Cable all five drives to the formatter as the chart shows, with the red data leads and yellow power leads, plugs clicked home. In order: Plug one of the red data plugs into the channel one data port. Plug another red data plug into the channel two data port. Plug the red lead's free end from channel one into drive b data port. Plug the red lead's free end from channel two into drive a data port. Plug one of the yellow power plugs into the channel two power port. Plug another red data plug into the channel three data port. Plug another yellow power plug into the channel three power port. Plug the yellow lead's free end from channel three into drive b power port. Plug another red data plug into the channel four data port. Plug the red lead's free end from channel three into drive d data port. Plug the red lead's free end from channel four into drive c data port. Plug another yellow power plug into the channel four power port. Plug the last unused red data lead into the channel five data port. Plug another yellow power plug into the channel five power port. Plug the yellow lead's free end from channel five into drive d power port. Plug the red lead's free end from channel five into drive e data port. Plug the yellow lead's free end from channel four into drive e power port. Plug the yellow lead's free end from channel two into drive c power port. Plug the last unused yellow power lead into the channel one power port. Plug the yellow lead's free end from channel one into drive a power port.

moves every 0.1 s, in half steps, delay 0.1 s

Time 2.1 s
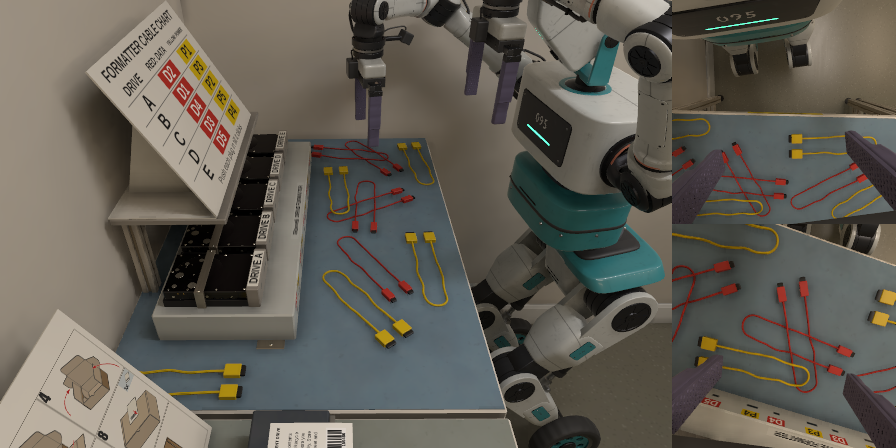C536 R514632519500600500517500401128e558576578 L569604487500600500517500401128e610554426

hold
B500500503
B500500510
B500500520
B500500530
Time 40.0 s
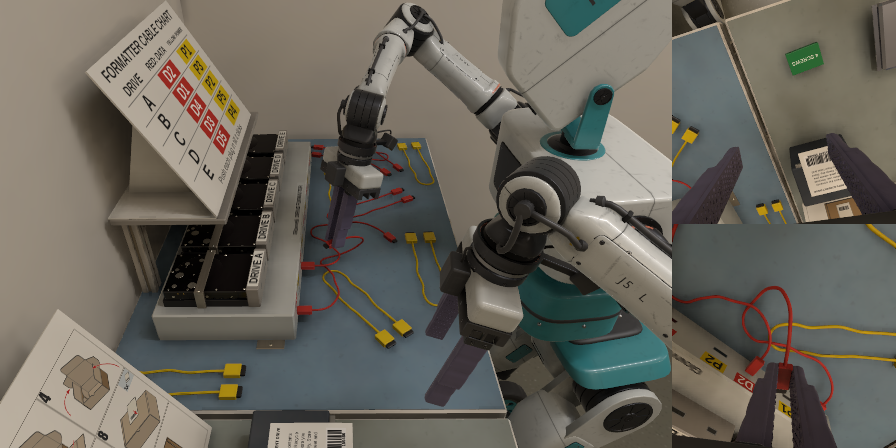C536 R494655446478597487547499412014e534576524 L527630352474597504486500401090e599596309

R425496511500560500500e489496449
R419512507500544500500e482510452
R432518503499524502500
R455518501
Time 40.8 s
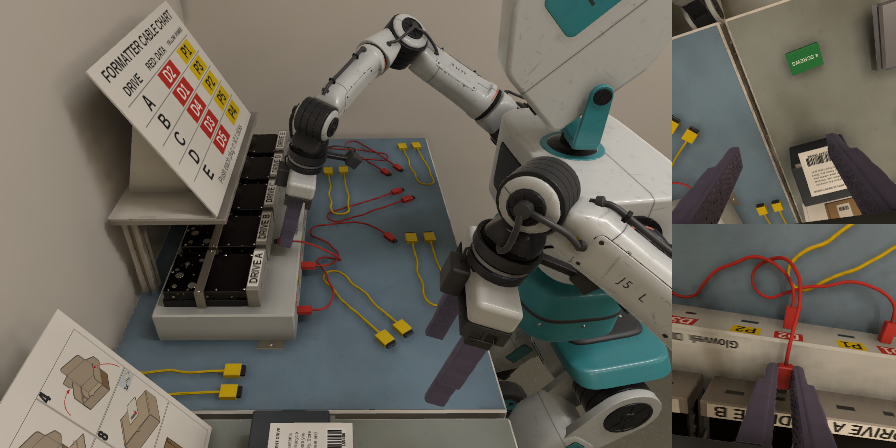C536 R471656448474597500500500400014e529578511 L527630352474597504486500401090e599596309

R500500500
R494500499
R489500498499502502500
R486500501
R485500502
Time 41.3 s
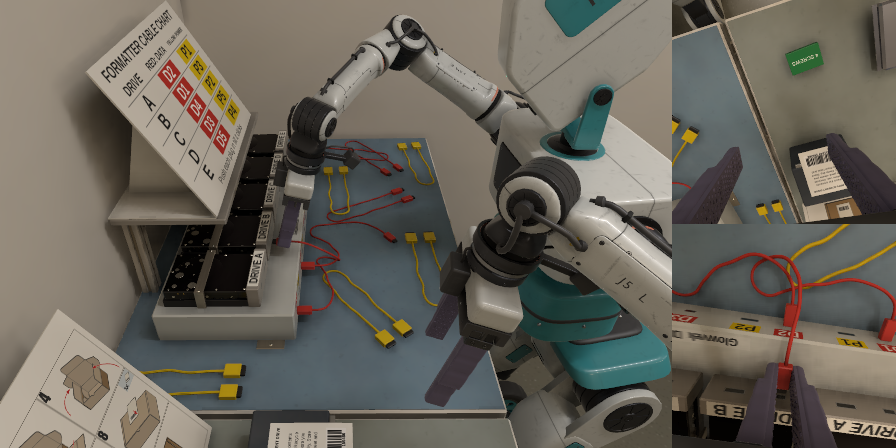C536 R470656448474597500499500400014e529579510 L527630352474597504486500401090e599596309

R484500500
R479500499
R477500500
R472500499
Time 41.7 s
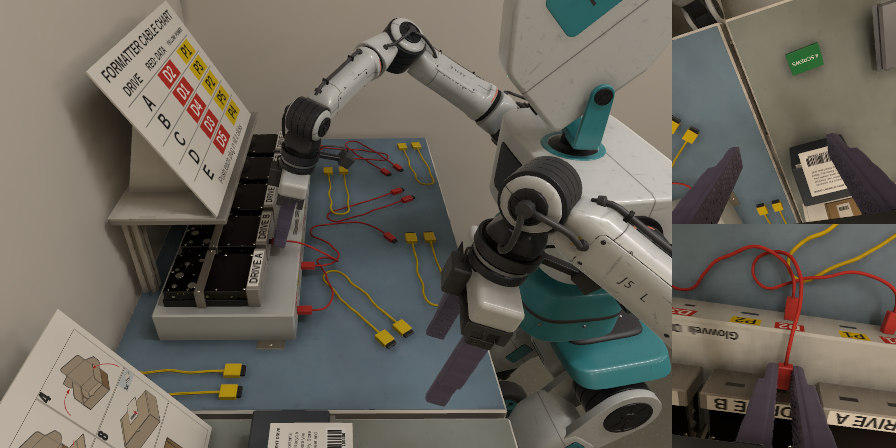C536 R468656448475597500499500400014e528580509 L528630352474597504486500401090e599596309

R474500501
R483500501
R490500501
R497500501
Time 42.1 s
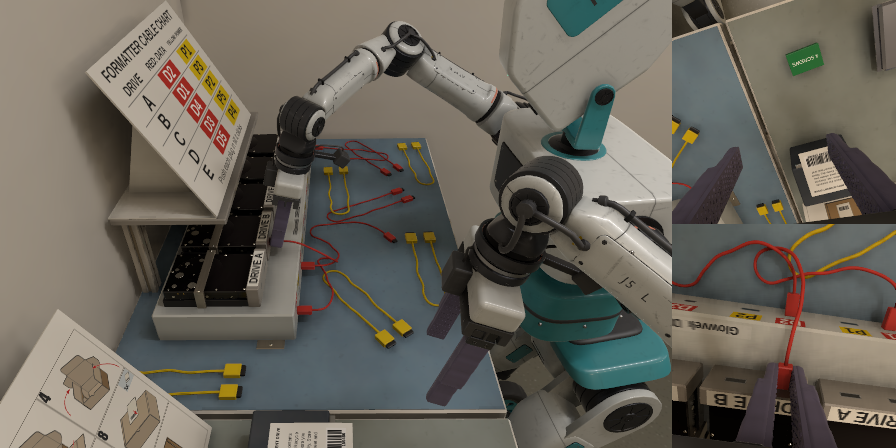C536 R467656448476597500499500400014e527581508 L528630352474597504486500401090e599596309

R503500499
R507500500
hold
hold
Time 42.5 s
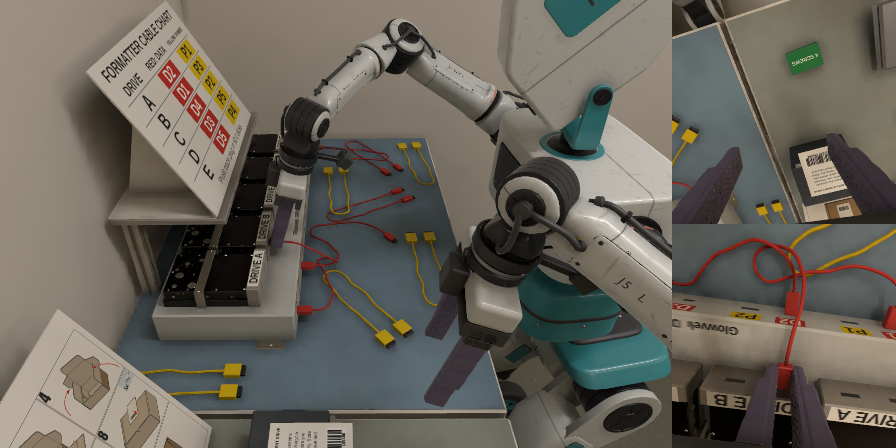C536 R467656448473596500499499400014e528580510 L527630352474597504486500401090e599596309

R507500500501500498530
hold
hold
hold
R502498501
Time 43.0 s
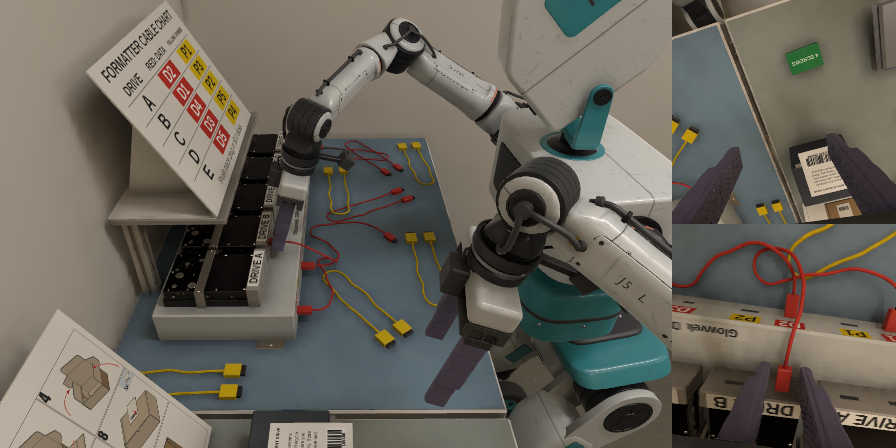C536 R468656448473596500499500400041e528580510 L527630352474597504486500401090e599596309

Re502494497
R502498501
R516486500
R534474502500496500500
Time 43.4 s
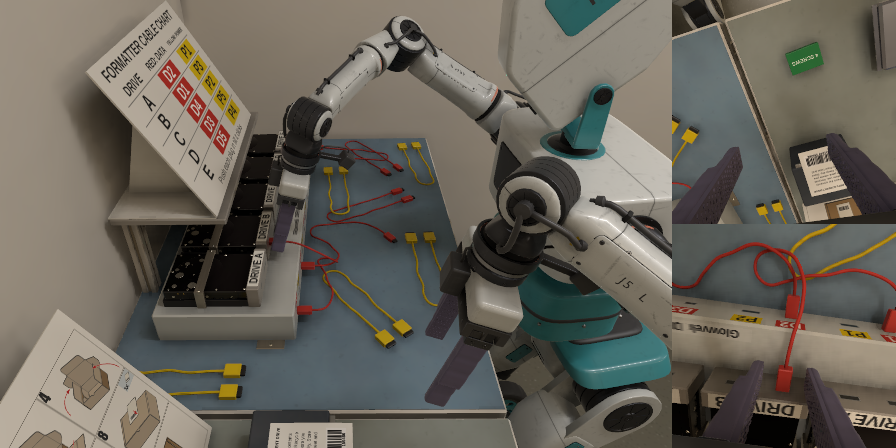C536 R468656449473596500499500400044e528579509 L527630352474597504486500401090e599596308

R554466512500478500500
R569468521500456500479
R570482531501438498500e530496586
R564494537501428498500e527514591
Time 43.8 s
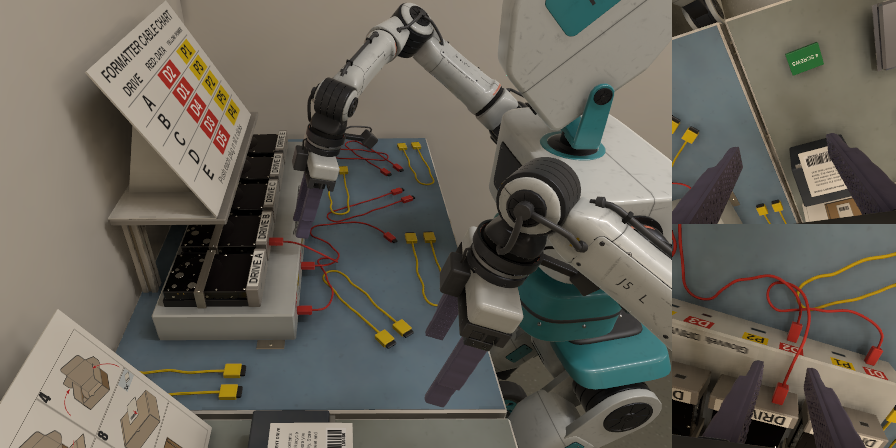C536 R481649452473596494522500402044e533575519 L527630352474597504486500401090e599596308

R561500537501422498500e522528591
R560500539501420498500e522536586
R562502540501422498500e522538575
R562502540501422498500e522540567
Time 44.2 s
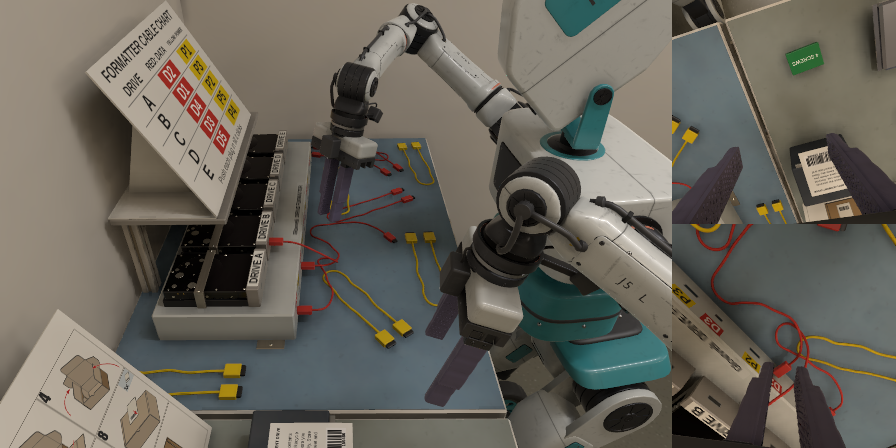C536 R494649460481596481572500431023e539580538 L527630352474597504486500401090e599596308

R560502539501422498500e521540557
R561502537501422498500e520536547
R561500537501422498500
R561500537501422498500
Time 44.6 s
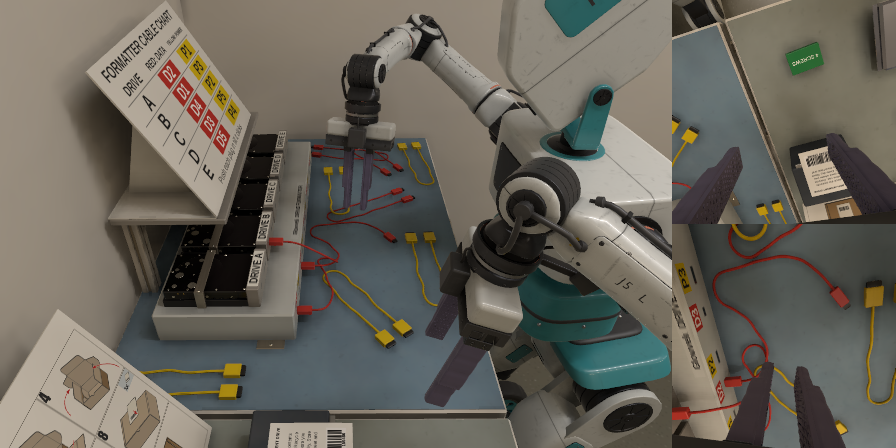C536 R508649468495596474598500482023e544589552 L527630352474597504486500401090e599596309

R560502539501422498500
R560506539502424501500e514522523
R555526533502430501500e512520519
R544548527500442500500e507526516
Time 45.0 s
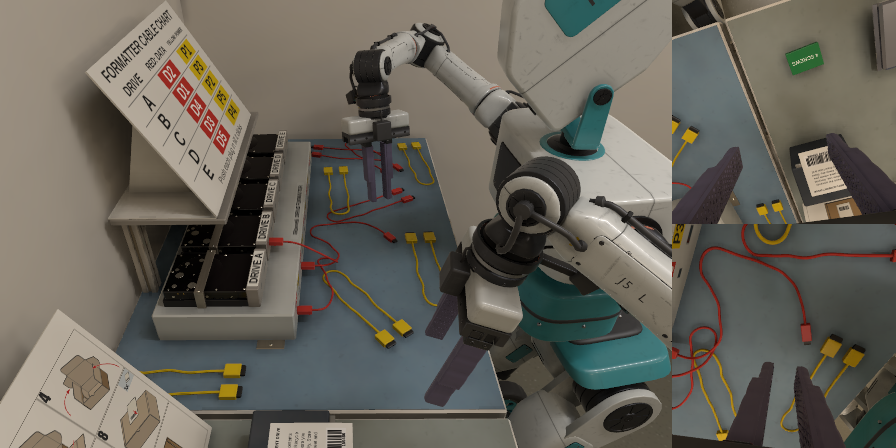C536 R521650476509597476592501539023e548595559 L527630352474597504486500401090e599596309

R525556517501466498500
R508548507
R502526501
R500508500500500500500
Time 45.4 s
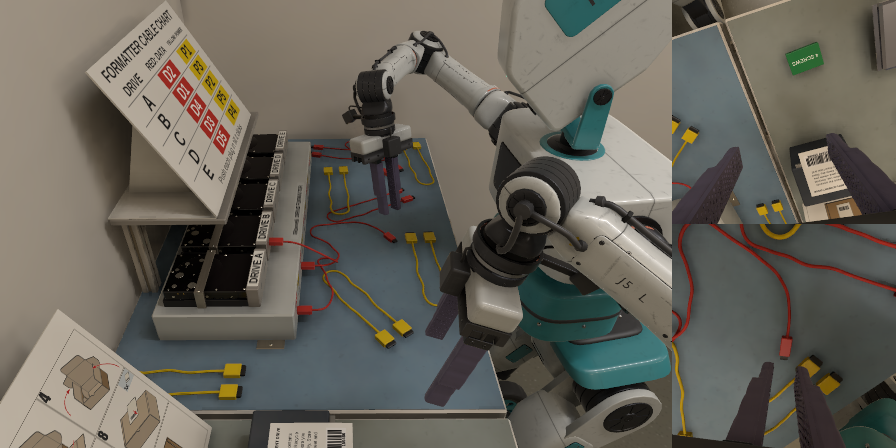C536 R526661479515597479582500558023e549600561 L527630352474597504486500401090e599596309

hold
hold
R501518498
R501538498
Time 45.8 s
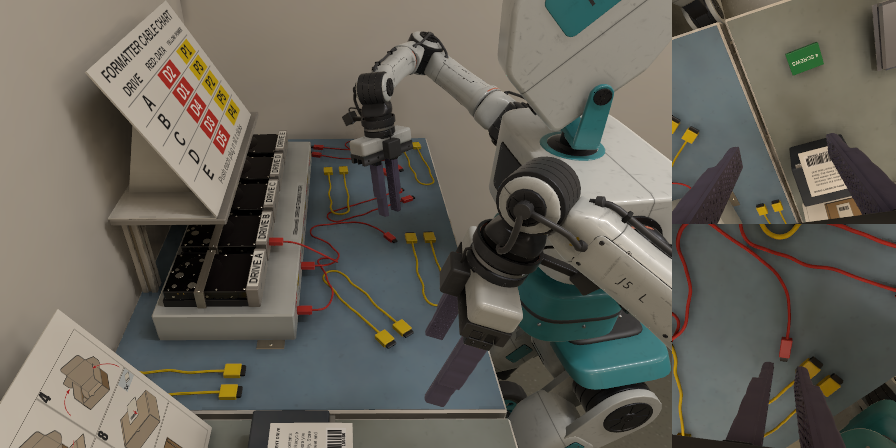C536 R526661479515597479582500558023e548601561 L527630352474597504486500401090e599596309

R501556498
R501566498500498500500
R501558498e494512499
R500542500
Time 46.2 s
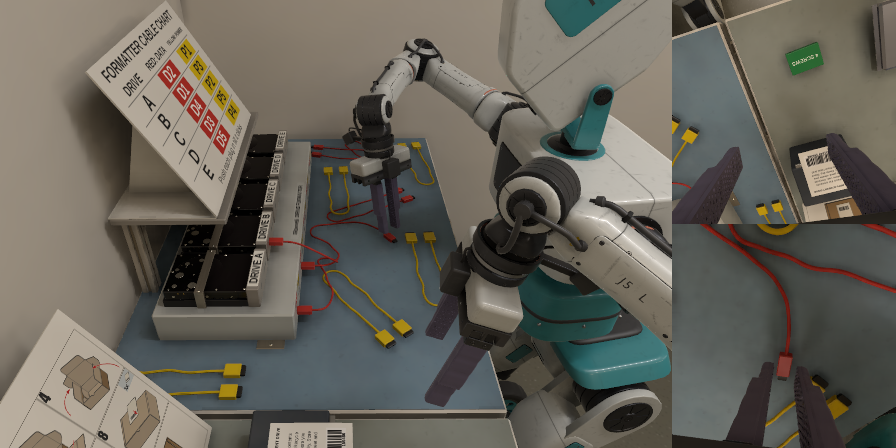C536 R526674479516597479581499558023e547605561 L527630352474597504486500401090e599596309

R500520500
hold
hold
R500500500500500500477
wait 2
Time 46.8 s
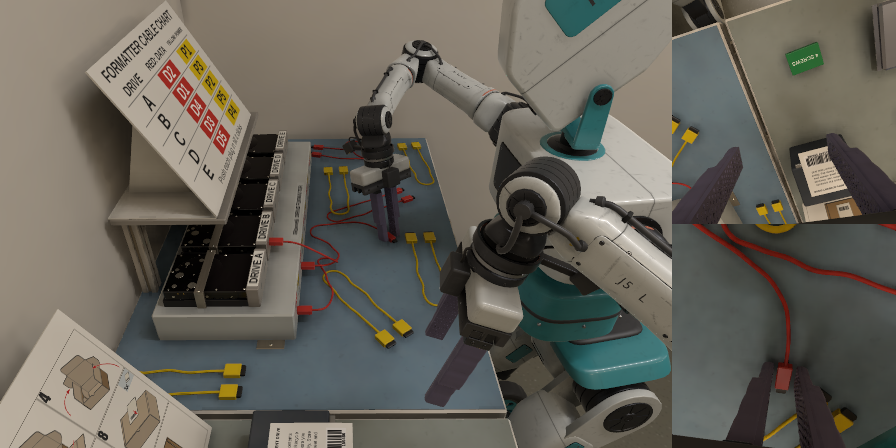C536 R526678479515597479581500558023e547606561 L527630352474597504486500401090e599596309

hold
hold
hold
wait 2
R500480500
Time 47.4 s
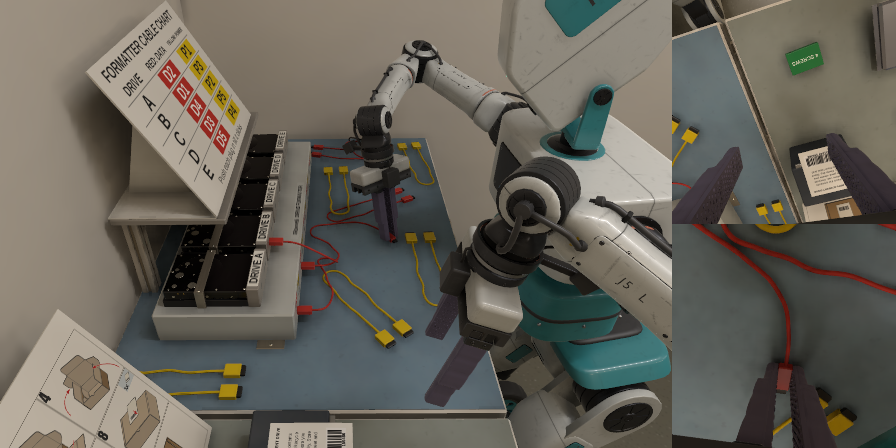C536 R526678479515597479581500558014e547606561 L527630352474597504486500401090e599596309

R498458499
R498432499
R500410500
R502394501500500500500e509462494
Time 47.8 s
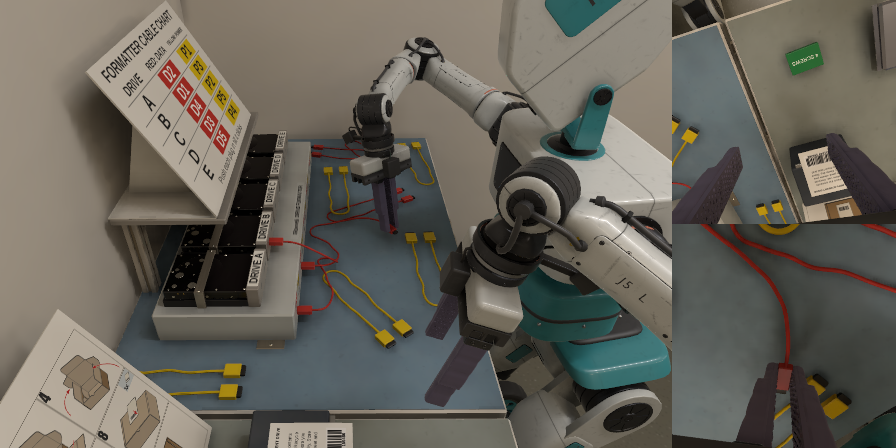C536 R526669479515597479581500558014e547604561 L527630352474597504486500401090e599596309

R500390500500502500500e507456488
R496388495500504500500e501454479
R492394486501512498500e497454475
R476424462501538498500e489454468
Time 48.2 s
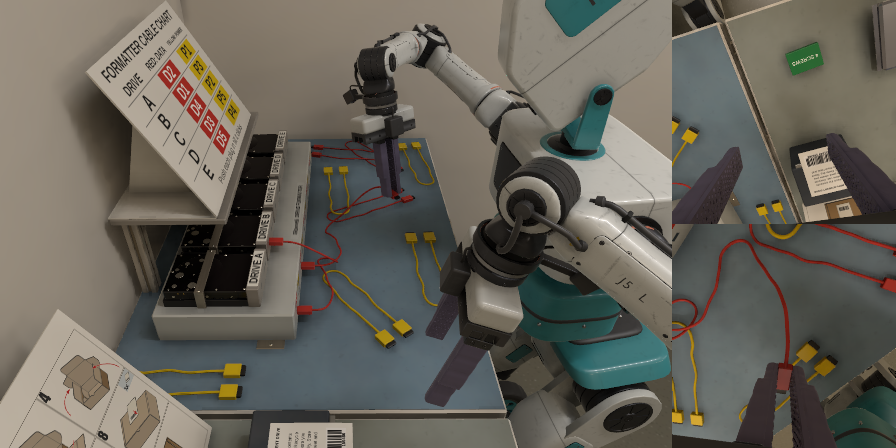C536 R526646479514597479582501557014e549595559 L527630352474597504486500401090e599596309

R458456439500560500500e483456459
R448482428500572500500e481456454
R447496426500576500500e481460451
R445500425499576502500e482460445
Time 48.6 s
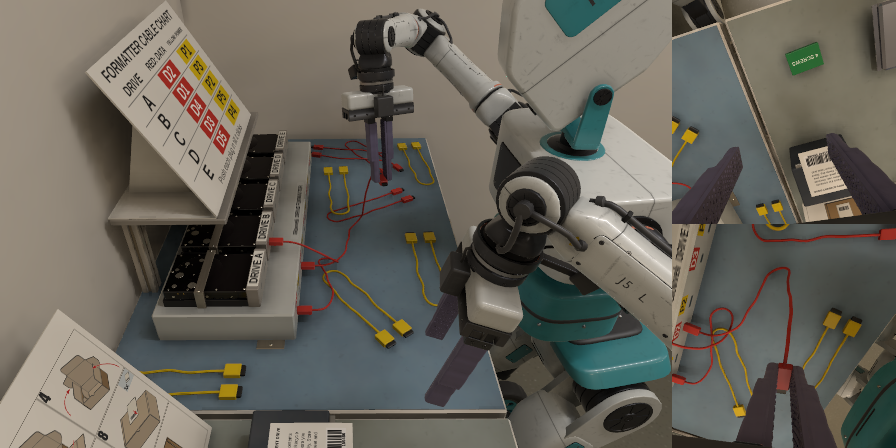C536 R518634467506597476598499521014e546585550 L527630352474597503486500401090e599596309

R445502425497576501500e485456437
R445500425499576502500e487454429
R447500426499576502500e488454420
R447502426499576502500e491458410
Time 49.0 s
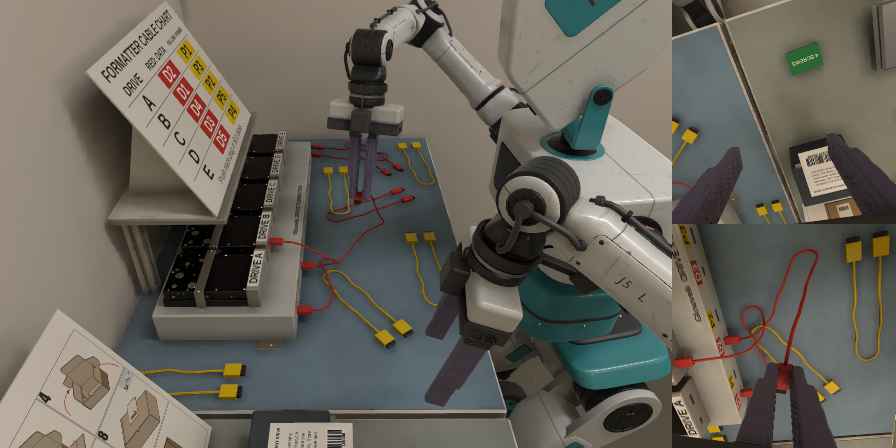C536 R506634451492597477594499465014e542575536 L527630352474597503486500401090e599596309

R447502426499574502500e493462400
R445502425499574502500e495470389
R445500425499576502500e497478381
R447502426499576502500e499492375
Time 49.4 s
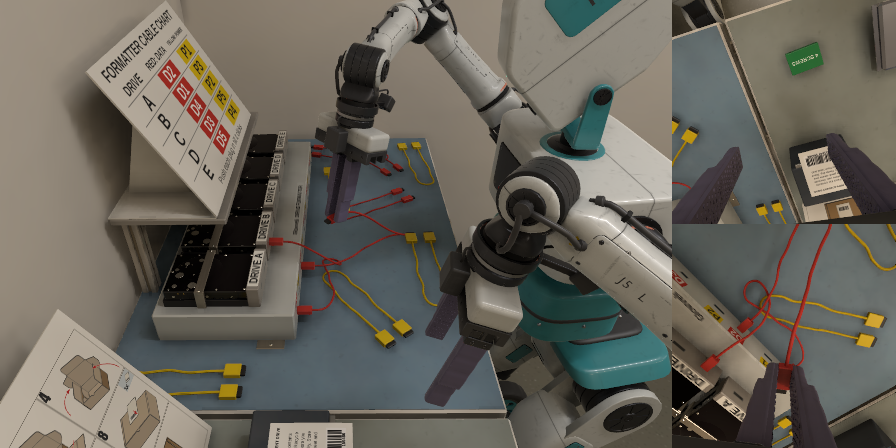C536 R495634435480597485560500420014e540567514 L527630352474597503486500401090e599596309

R445508429499572502500e497510374
R440534440499560502500e487532387
R436564454499546502500e470554414
R443582475499526502500e460562454
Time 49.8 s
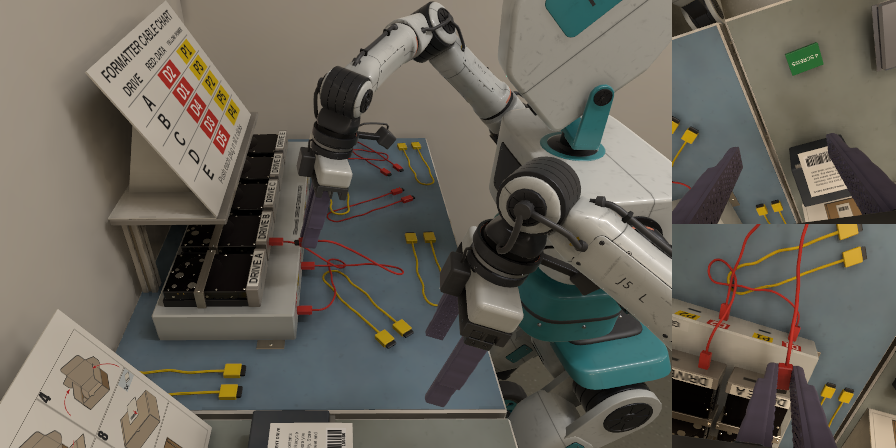C536 R484635422476597496516500401014e538569487 L527630352474597503486500401090e599596309

R453584492
R467568501
R478548501
R488524500
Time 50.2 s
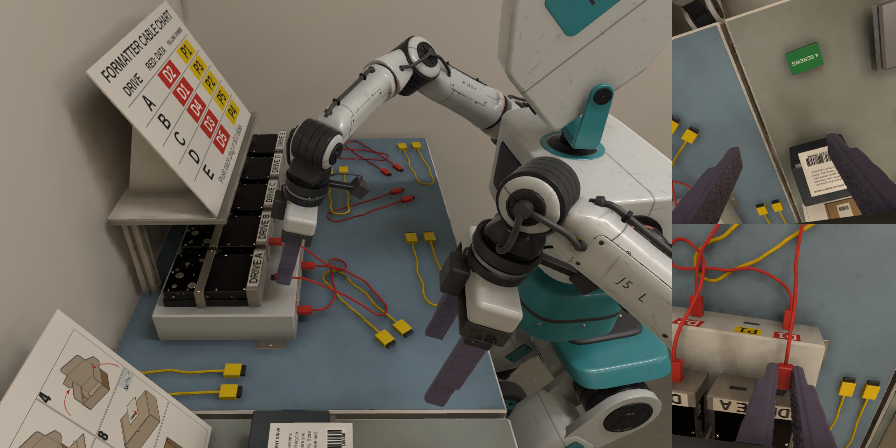C536 R473652417475597500500500400014e530581480 L527630352474597504486500401090e599596308

R496508500
hold
hold
R495502501
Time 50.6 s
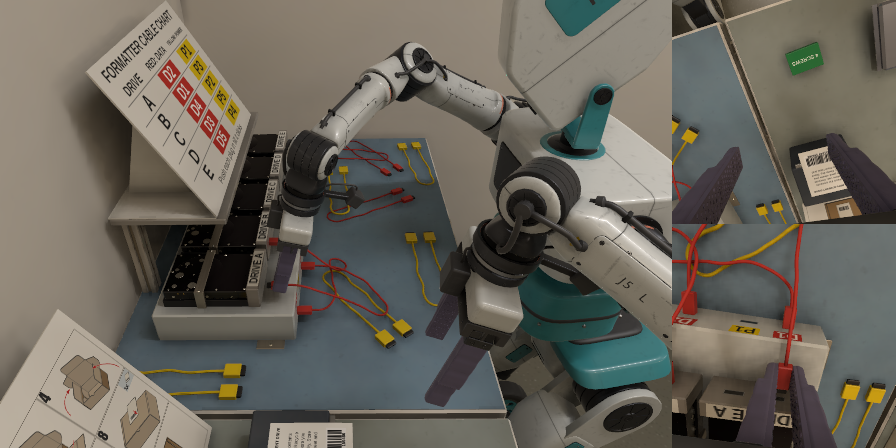C536 R471656417475597500500500400014e529583480 L527630352474597504486500401090e599596308

R489502503501502503500
R486502501
R484500500
R483500501
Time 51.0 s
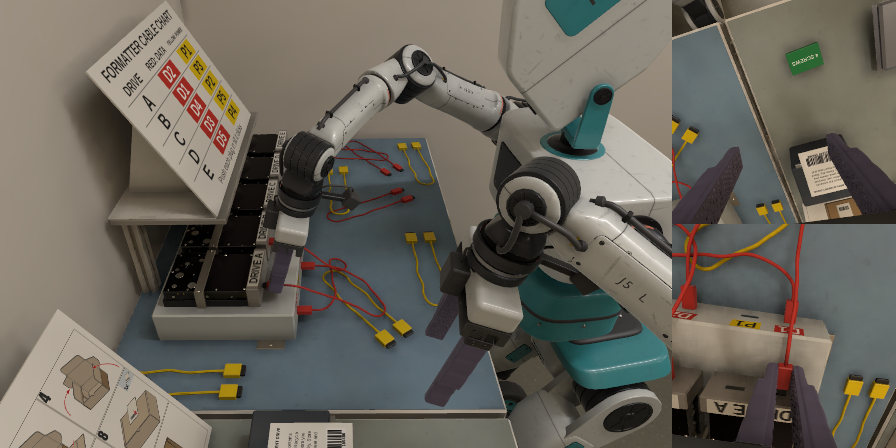C536 R469656417474596500499500400014e529583479 L527630352474597504486500401090e599596308

R478500501
R476500502
R471500501e491520499
R474502501e493516500
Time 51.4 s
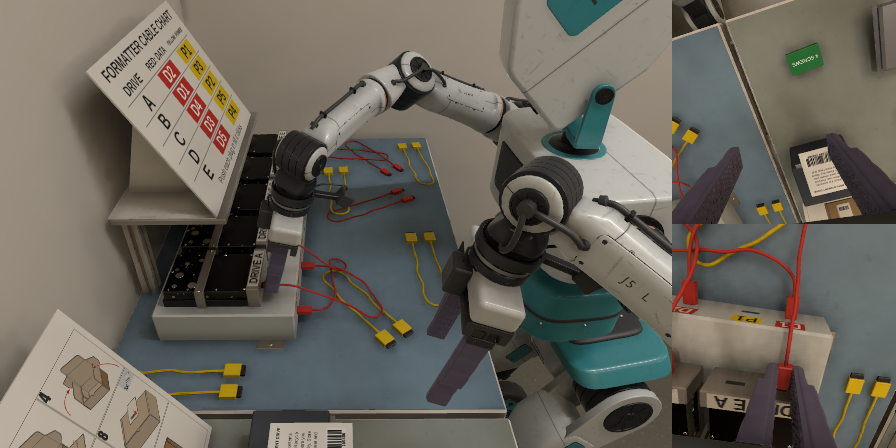C536 R467656417475597500500500400014e528586477 L528630352474597504486500401090e599596308

hold
R490502501
R497502501
R502500501
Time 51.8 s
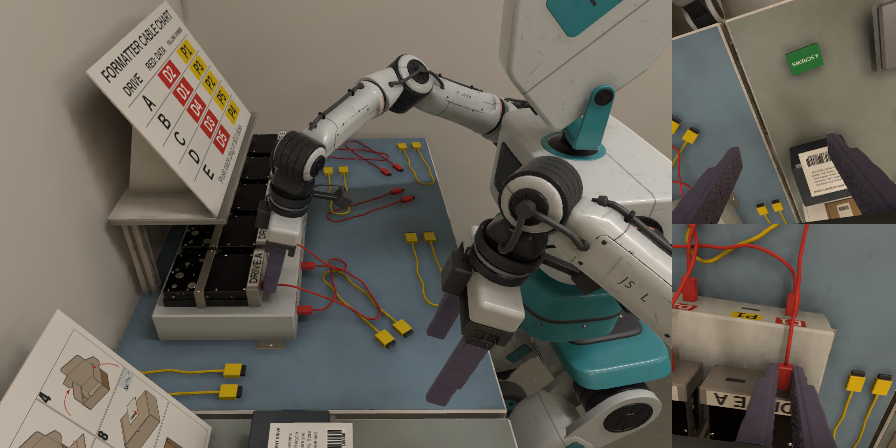C536 R467656417474597500499500400014e527588478 L527630352474597504486500401090e599596309

R506500501
R507500500
hold
hold
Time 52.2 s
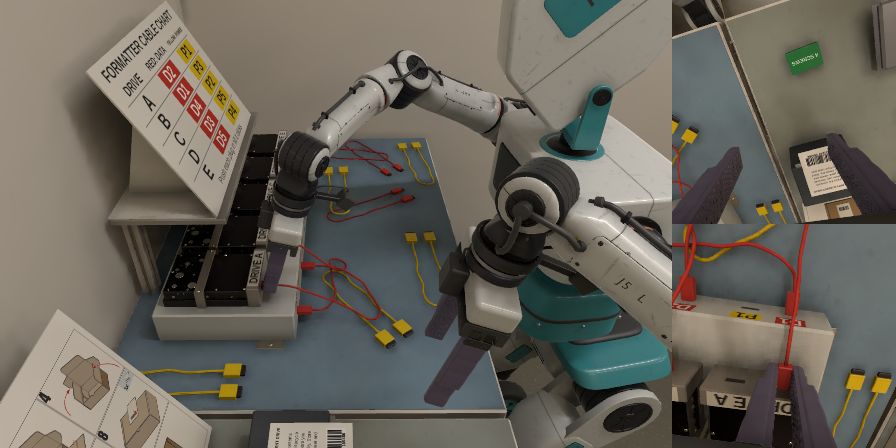C536 R467656417473596500499500400014e528586479 L527630352474597504486500401090e599596309

R507500500499500497530
hold
hold
hold
hold
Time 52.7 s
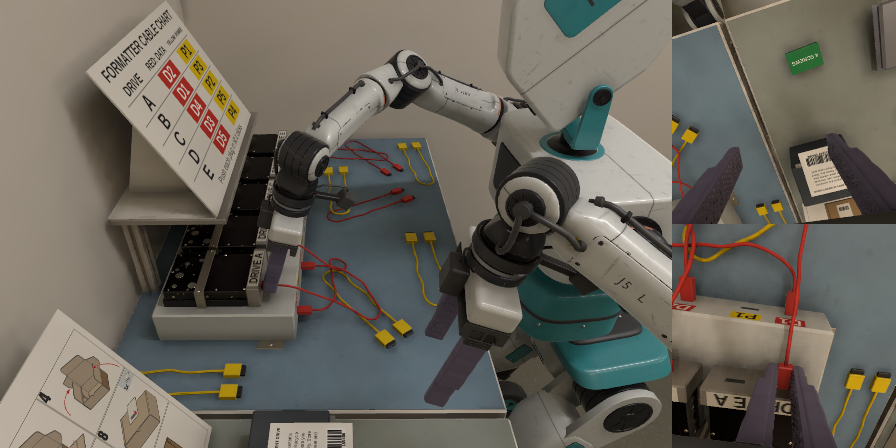C536 R467656417473596499499499400014e528586480 L527630352474597504486500401090e599596309

hold
hold
R500500500
R509492501
R522480502
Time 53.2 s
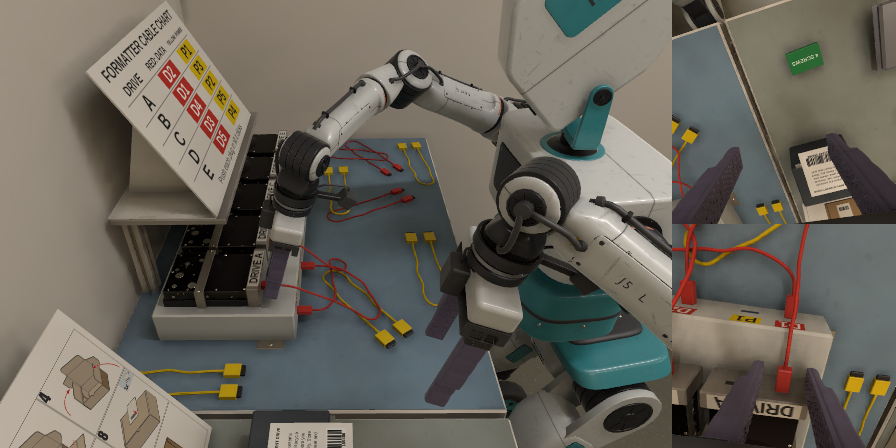C536 R468656417474596500499499400044e528586479 L527630352474597504486500401090e599596309

R537466516500498500500
R551458540500496500500e520444556
R553458567500492500500
R546466594501490498500
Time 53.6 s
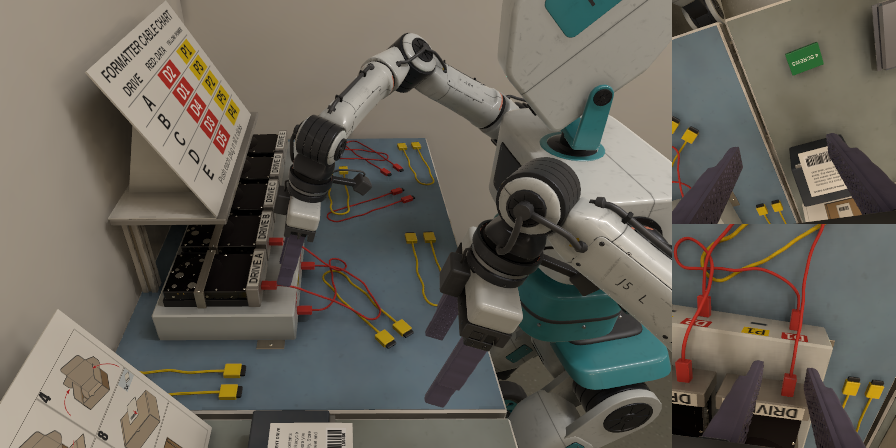C536 R474651420473596499500499400044e531578487 L527630352474597504486500401090e599596309

R538474607501488498500
R537478612501486498500e529476618
R537478612501486498500e538482614
R539478613502488497500e542494612
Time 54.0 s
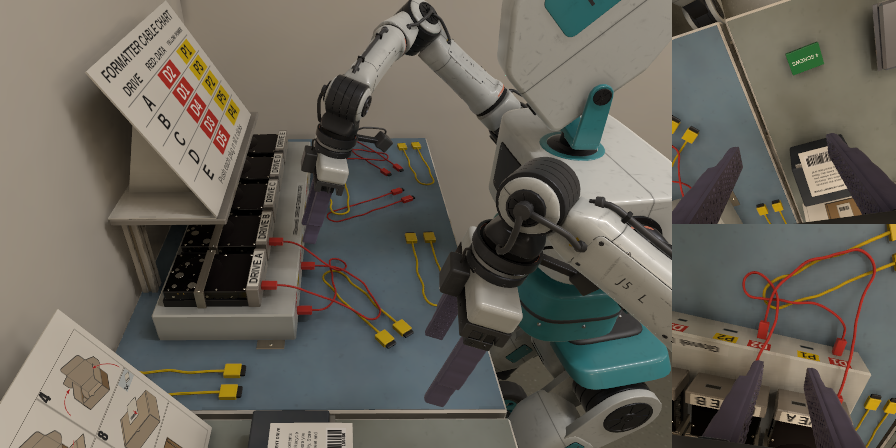C536 R484643443473596497510499401044e536570512 L527630352474597504486500401090e599596308

R537478612502488497500e543508610
R537478612501488498500e548516609
R537478612501488498500e553524605
R539478613504488498500e556534600
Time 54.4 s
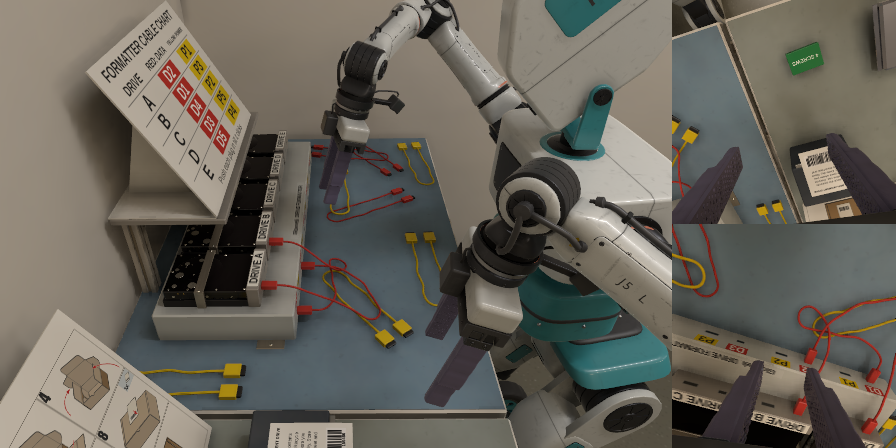C536 R493638466474596494520499402044e547571537 L527630352474597504486500401090e599596308

R537478612504486498500e549556596
R537478612501486498500e548568590
R536478611501488498500
R534480605504490498500
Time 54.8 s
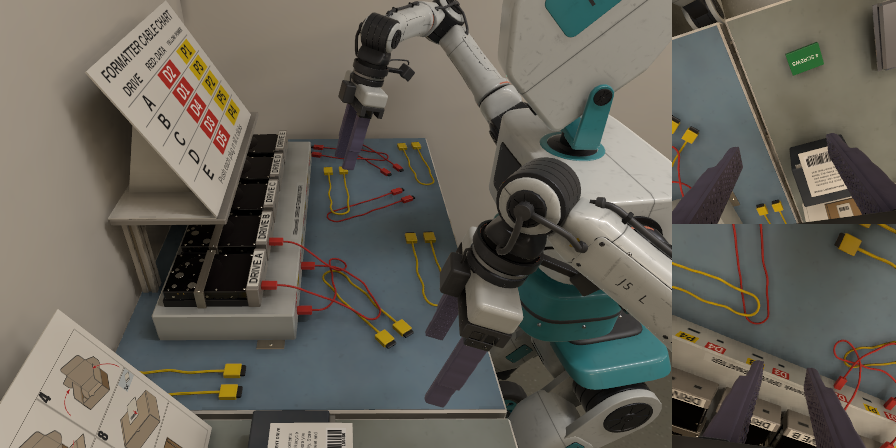C536 R501633490474596491529499404044e559582558 L527630352474597504486500401090e599596308

R529484588504490498500
R522488565503492499500
R513492541
R505496519
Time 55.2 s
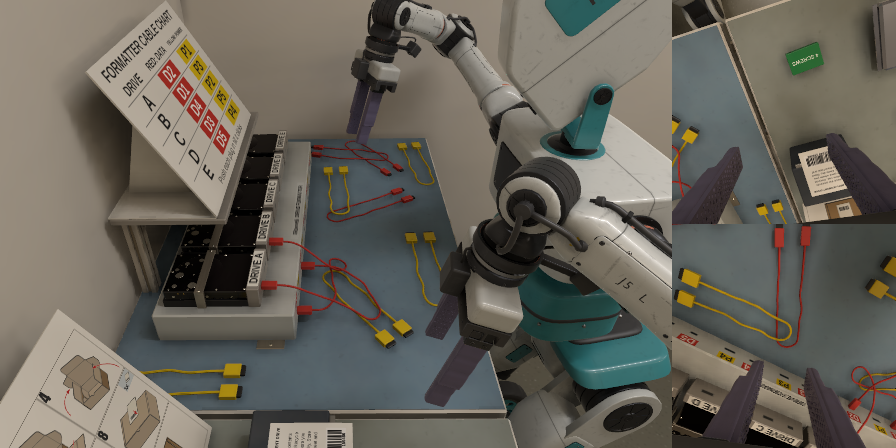C536 R508630509475596490537499407044e568594569 L527630352474597504486500401090e599596308

R501500505501500498500
hold
hold
B500500496
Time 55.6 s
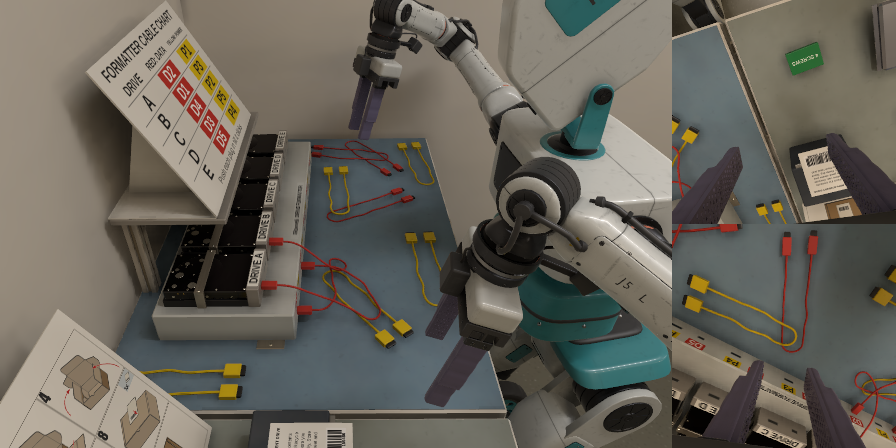C536 R509629511476596490537500407044e569596570 L527630352474597504486500401090e599596308

B500500484
B500500469
R501500503 L499500502 B500500454
L498500503 B500500442
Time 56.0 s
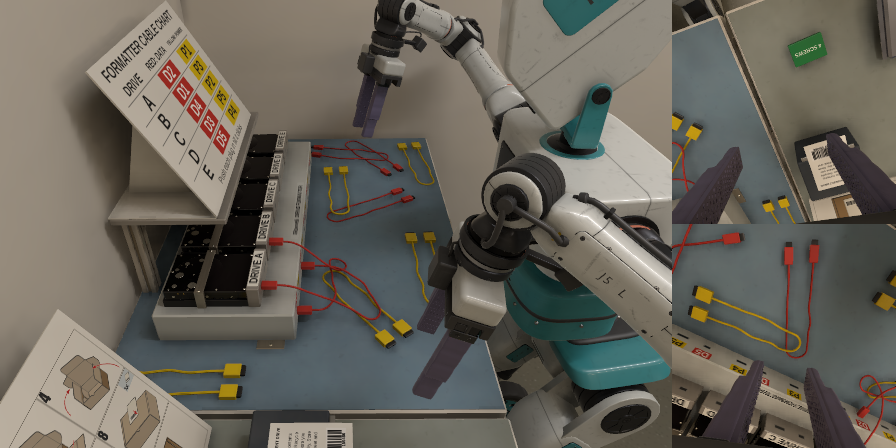C536 R512629516475597491533500405044e575595572 L523630356474597505481500402090e593596309

B500500434
B500500432
B500500434
R500500500 B500500440
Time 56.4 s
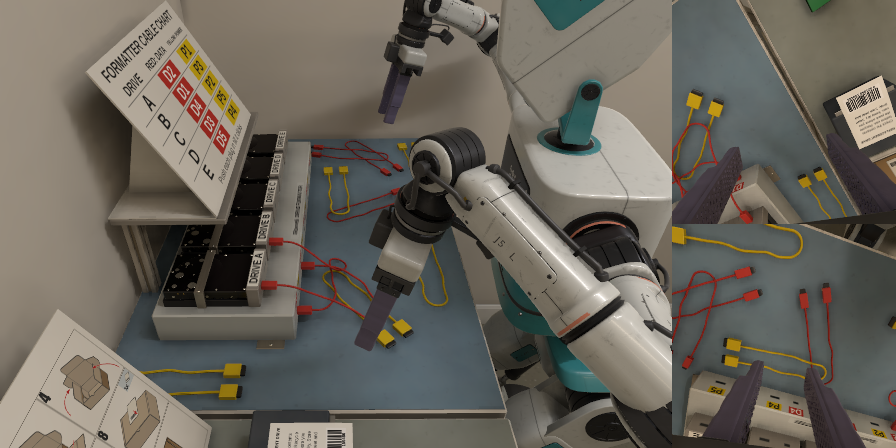C536 R528629534474596496514500401044e600596577 L508630375476597509463500407090e567596316

B500500450
B500500464
L501500498 B500500480
R498500499
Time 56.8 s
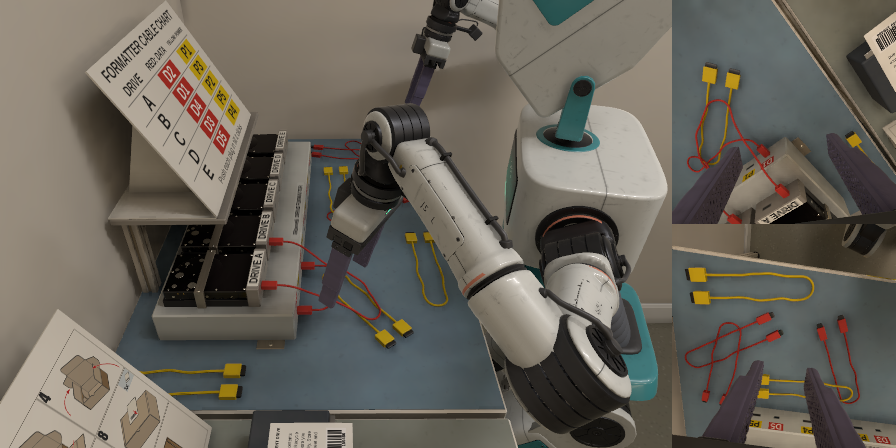C536 R543629546474596500499500400044e621596577 L499630392478597513449500414090e548596324

L500500496
R498500499 L499500497
hold
hold
